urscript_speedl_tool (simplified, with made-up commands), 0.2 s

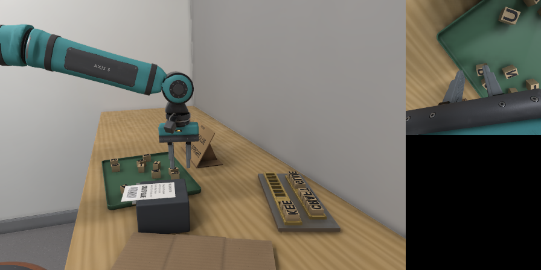R -72 310 802, 0 100 0, -100 0 -5, 35. Base. Camera 1191, 0 27 96, 100 2 0

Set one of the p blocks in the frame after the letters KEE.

speedl(in_tool([-0.045, 0.052, 0.046, 0.00, 0.00, 0.00]), a=5)
rq_move(174)
set_base([0.000, 0.000, 0.00])
